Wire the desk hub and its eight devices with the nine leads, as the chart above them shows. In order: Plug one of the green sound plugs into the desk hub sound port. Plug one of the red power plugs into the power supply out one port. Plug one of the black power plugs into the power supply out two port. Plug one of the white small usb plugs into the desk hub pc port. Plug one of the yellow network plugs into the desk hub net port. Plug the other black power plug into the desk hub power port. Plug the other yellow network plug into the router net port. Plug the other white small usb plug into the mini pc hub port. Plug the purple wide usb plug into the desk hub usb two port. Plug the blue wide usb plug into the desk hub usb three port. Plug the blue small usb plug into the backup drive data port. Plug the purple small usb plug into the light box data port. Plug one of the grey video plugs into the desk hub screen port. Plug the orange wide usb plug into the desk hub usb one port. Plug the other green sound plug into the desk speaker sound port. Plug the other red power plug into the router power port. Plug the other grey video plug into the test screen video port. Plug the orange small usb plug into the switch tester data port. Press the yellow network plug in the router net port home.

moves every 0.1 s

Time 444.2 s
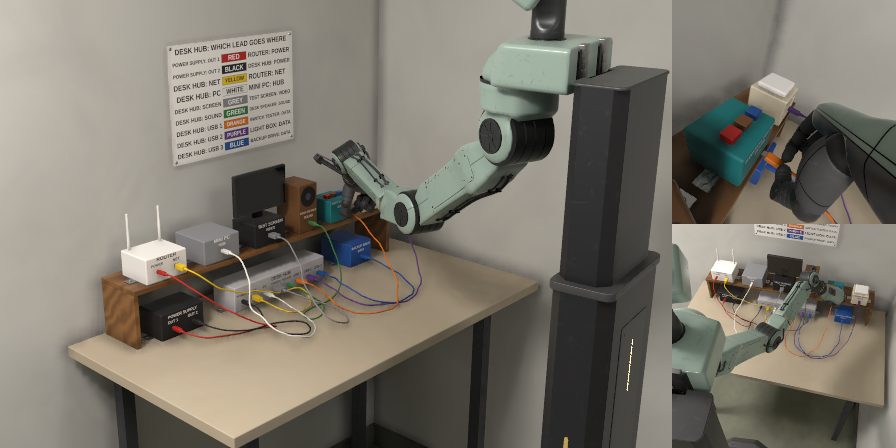C519 R506709868478595521562497578000t523544628i524569630m508555575r486552567e543670755

R498500502500498500500
R498499501500499500500
hold
hold
hold
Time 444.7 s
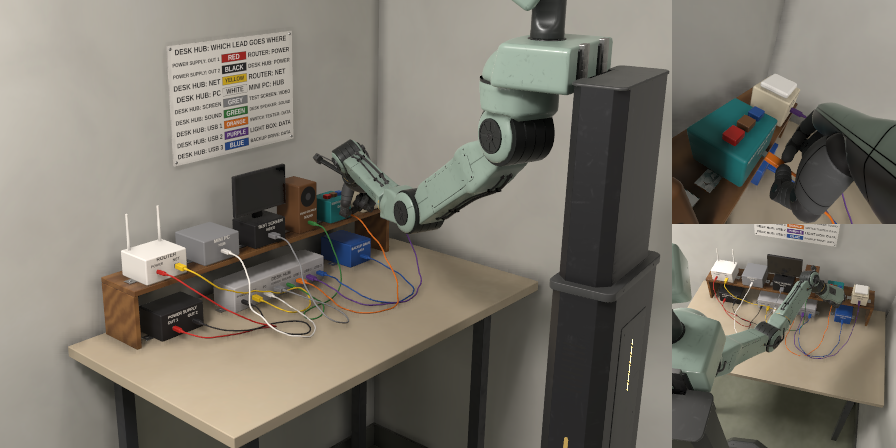C519 R506709869478595520561497579000t523544628i524569630m508555575r486552567e543669755

R500500499
R499500499
R498500500
R498500501
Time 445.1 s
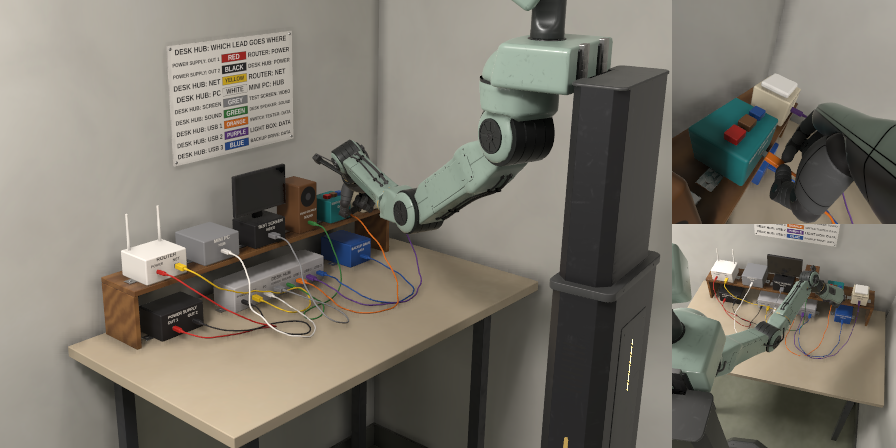C519 R505710869478595520561497579000t523544628i524569630m508555575r486552567e543669755

R498500502
R498499502
R497498501t501510494i502490494m500499501
R496499501t502513493i503488493
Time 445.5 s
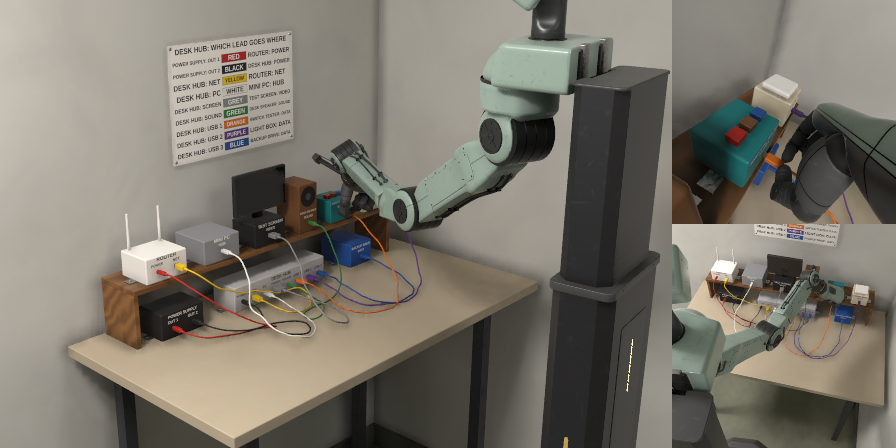C519 R505709869478595520561497579000t523544628i524569630m508554575r486552567e542668756

Rt502515492i503486492
Rt503517490i503483490
Rt504519489i503481488
R497500501t504521487i503480486
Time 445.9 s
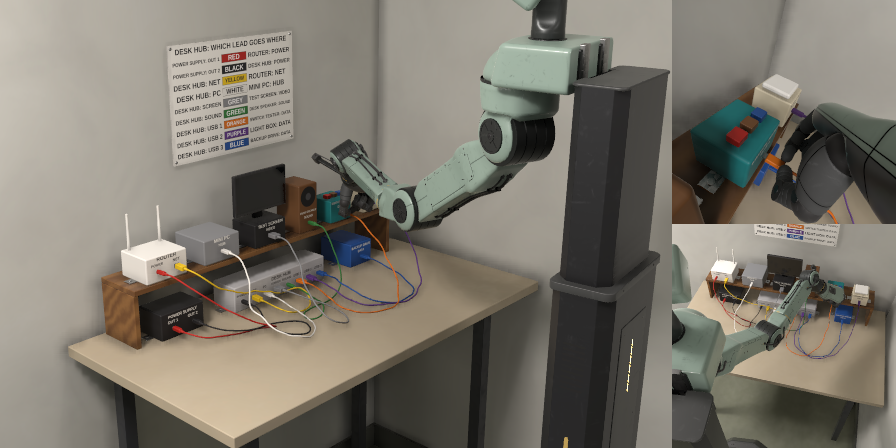C519 R505709869478595520561497579000t521544628i524569630m508554576r486552567e542668756

Rt505522487
hold
R497500502
R496499502
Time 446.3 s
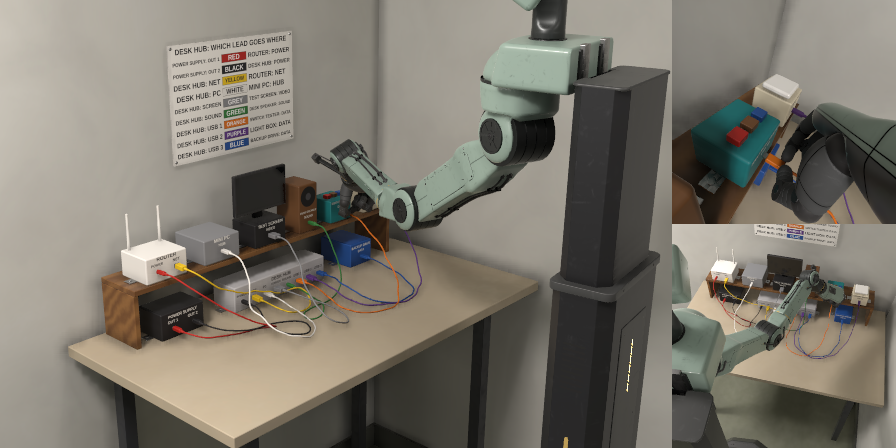C519 R505709869478595520561497579000t521544628i525569630m508554576r486552567e542668756

hold
hold
R496500503
hold
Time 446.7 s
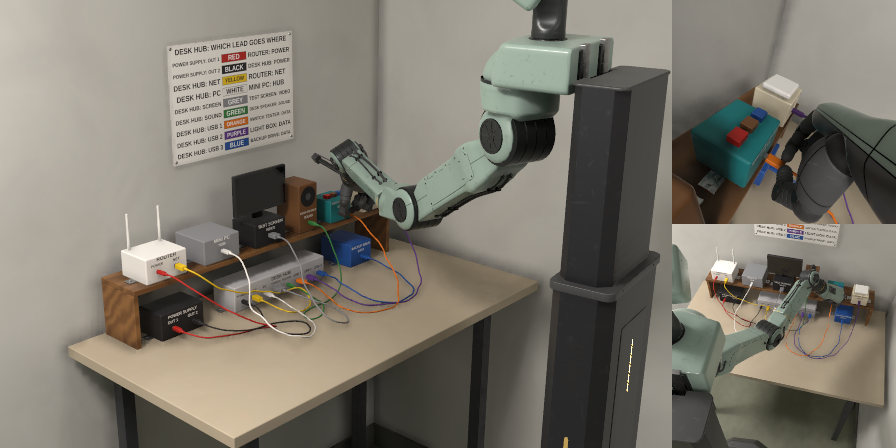C519 R505709869478595520561497579000t521544628i525569630m508554576r486552567e542667756

hold
R498500500
R501500498
R504501497
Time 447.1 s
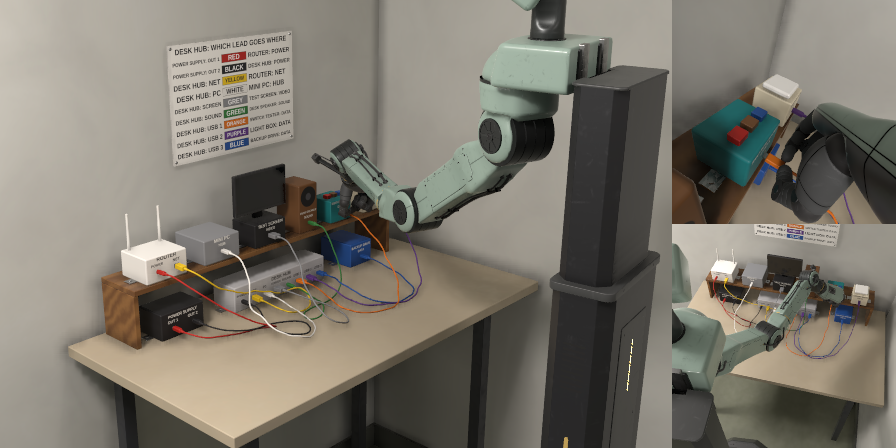C519 R505709869478595520561497579000t522544628i525569630m508554576r486552567e542669755

R506501496t505520488i504481488
R504500497t505516491i503485491m500501498r500500499
Rt504512493i502489493
Rt503509495i501491495
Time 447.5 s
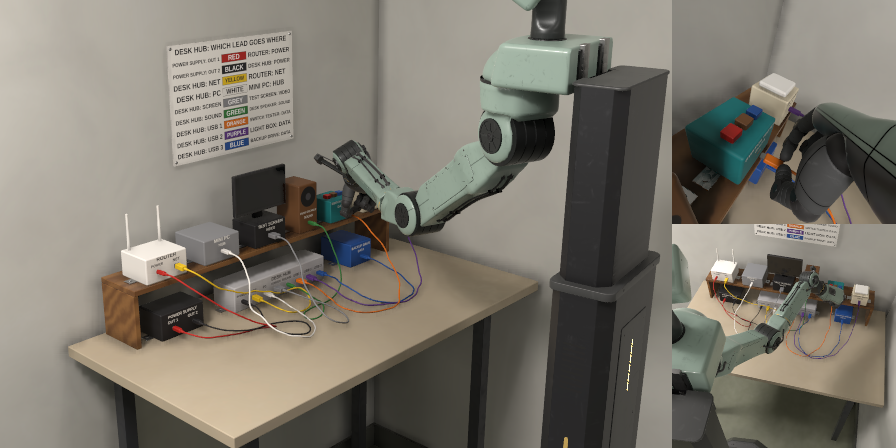C519 R506709868478595520561497579000t523544628i526569630m508555574r486552566e543670754

hold
R500500499m500500501r500500501
hold
hold
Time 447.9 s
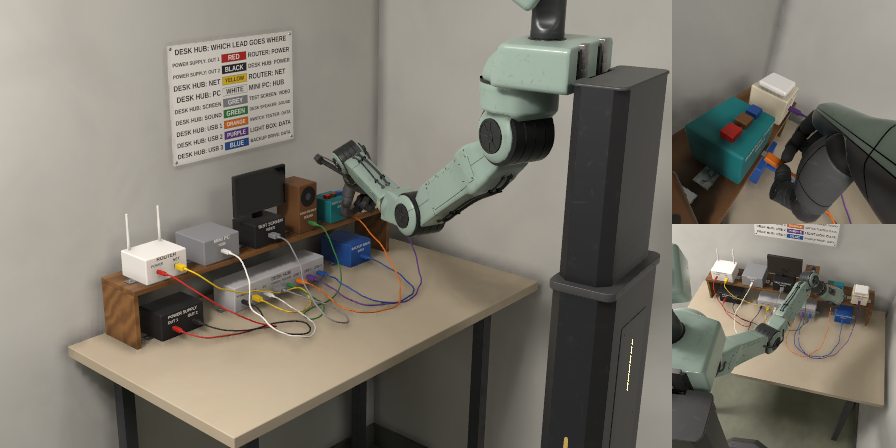C519 R506710868478595520561497579000t524544628i525569630m508555575r486552567e543670754

hold
R500500502497501497500
R500499503495502495500
R499498503497501496500t502511494i502490495m500499501
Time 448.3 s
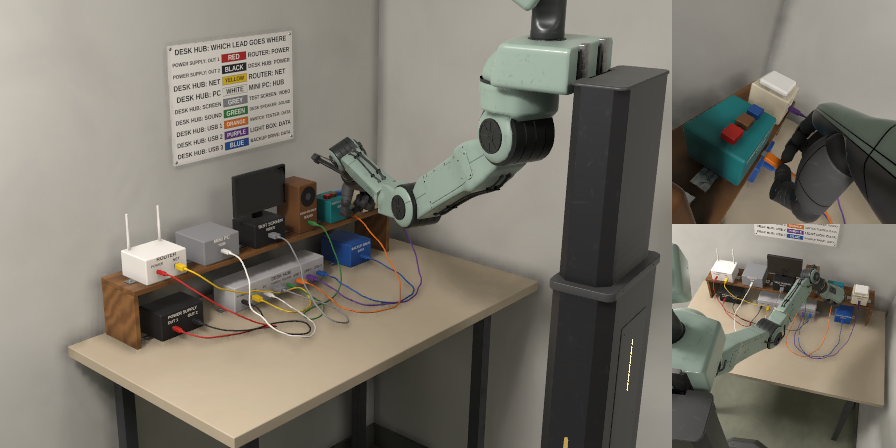C519 R506710868483597516562498578000t524544628i525569630m508555575r486552567e542666757

R499500502i502491495
Rt501510494
Rt502510495i501491495
hold
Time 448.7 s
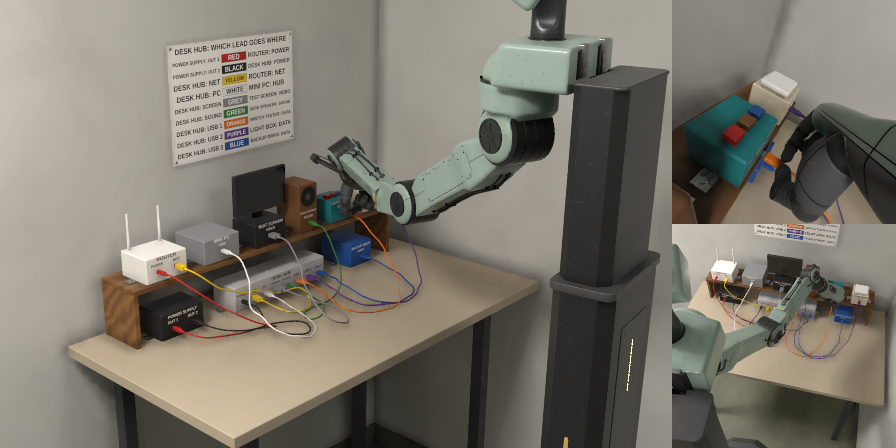C519 R506710869483597516562498578000t524544628i525569630m508554576r486552567e541665758

hold
hold
hold
R499500500
hold
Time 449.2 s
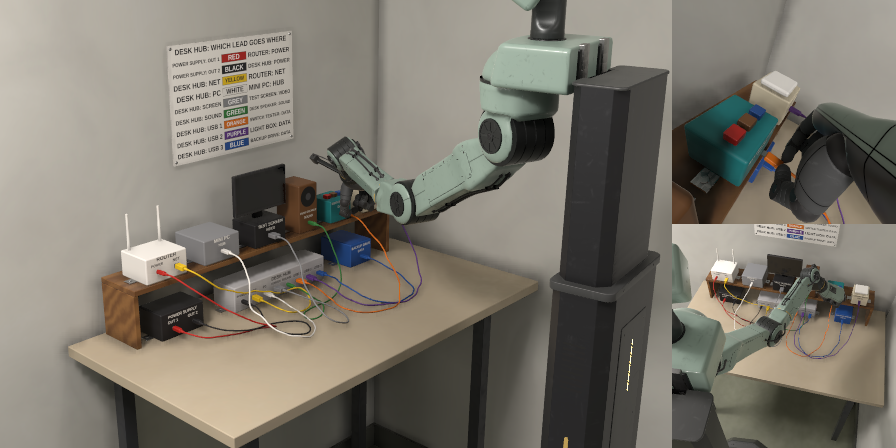C519 R506710869483597516562498578000t524544629i524569630m508554576r486552567e541665758

R498500501
R497500502
hold
R497498502t501511494
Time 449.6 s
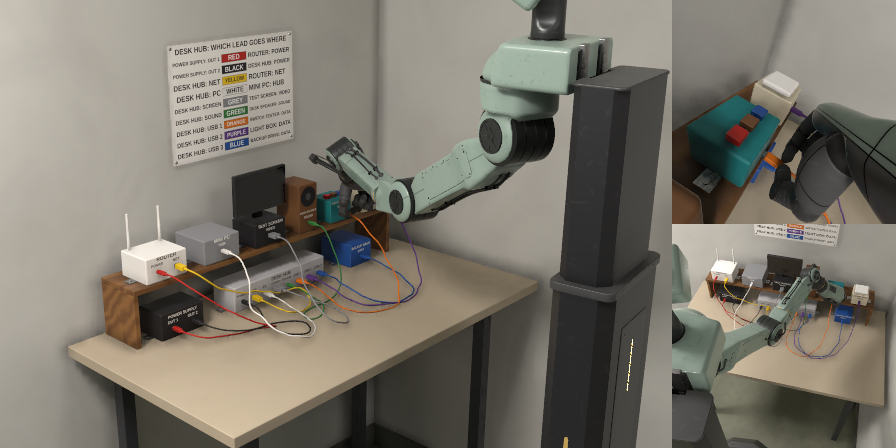C519 R506710869483597516562498578000t524544629i524569630m508554576r486552567e540664758

R497499502t502513492i503488493
R496499502t502516491i503486492
Rt503518489i503484490
Rt503520488i502482488
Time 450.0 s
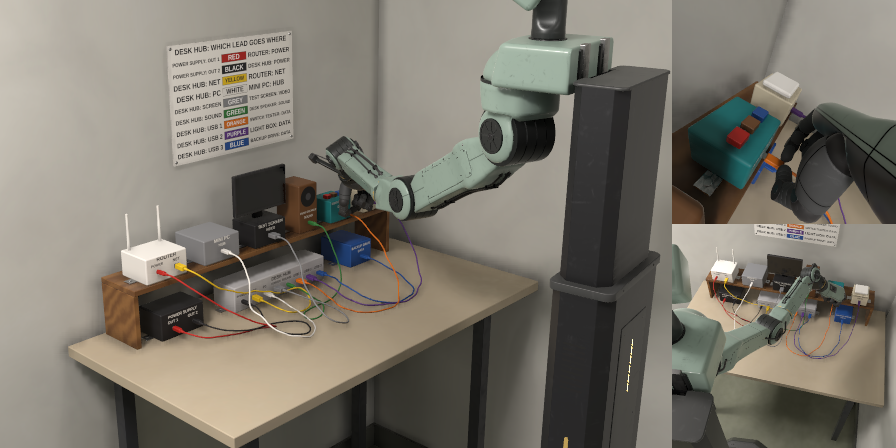C519 R505710870483597516562498578000t522544628i525569630m508554576r486552567e540663759

Rt505522486i504480487
Ri504480487
hold
R498499502
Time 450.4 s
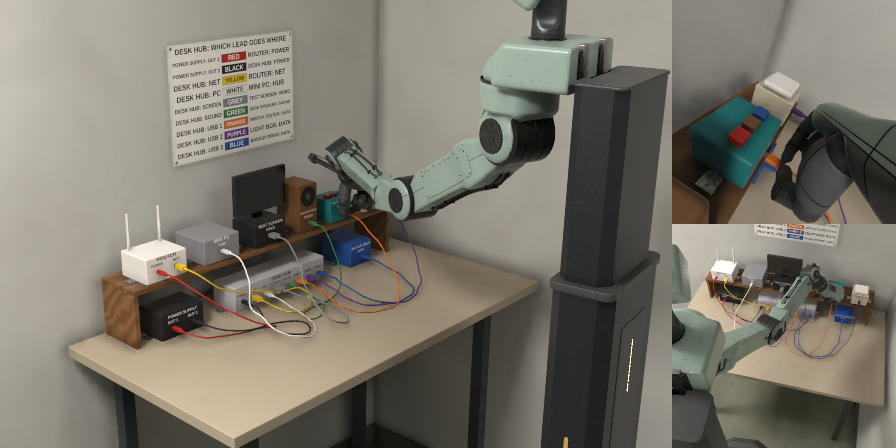C519 R505710870483597516562498578000t522544628i525569630m508554576r486552567e540663759

R496499502
R495498502
R494498503
R494498503
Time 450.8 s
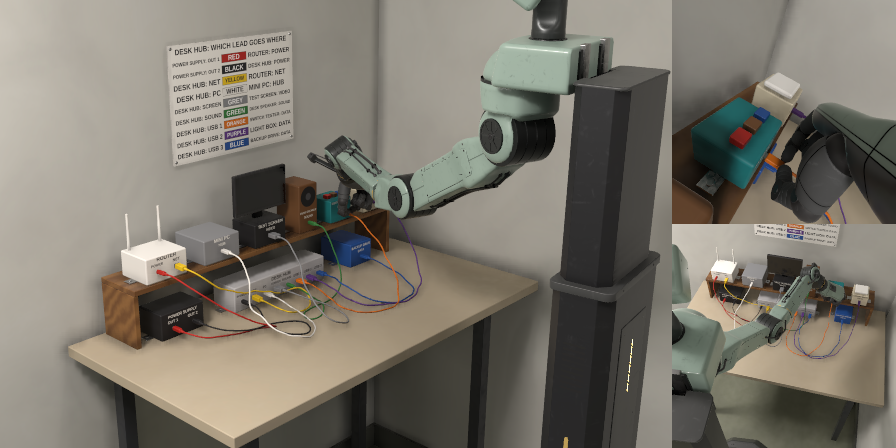C519 R505709870484597516562498578000t522544628i525569630m508554576r486552567e539662759

R494498503
hold
hold
R494498504
R493498504
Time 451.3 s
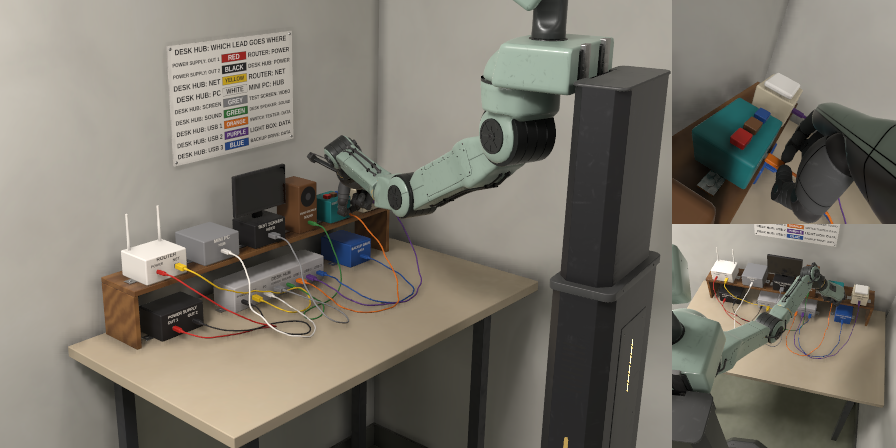C519 R504709870484597516562498578000t522544628i525569630m508554576r486552567e539661759

R492498504
R493499504
hold
R492499504
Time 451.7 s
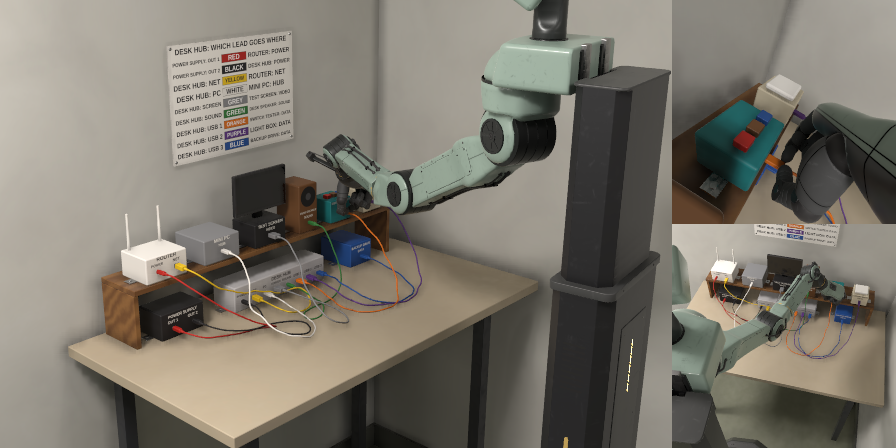C519 R504709870483597516562498578000t521544628i525569630m508554576r486552567e538660760

hold
Rt504521487
R493500504
hold
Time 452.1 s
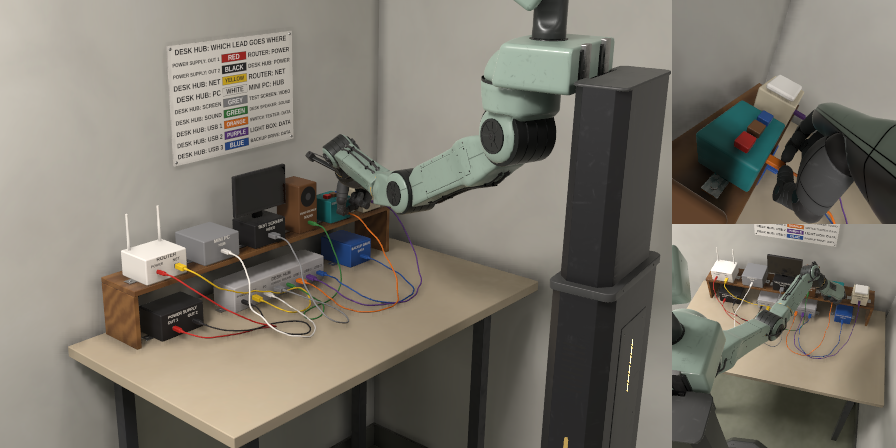C519 R503709871483597516562498578000t520544628i525570631m508554576r486552567e538659760

hold
hold
R496500501t503511494i502489494
R498500499t500501500i500499500
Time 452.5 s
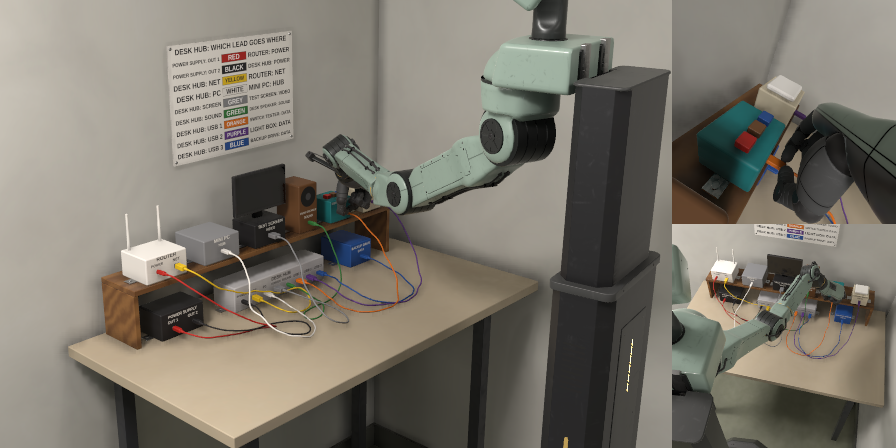C519 R503709871483597516562498578000t520544628i525570631m508554576r486552567e538660760

R498500499t500499500i500501500
R499499498
R504493495t500498500i500501500
R510487492t500498500i500500499
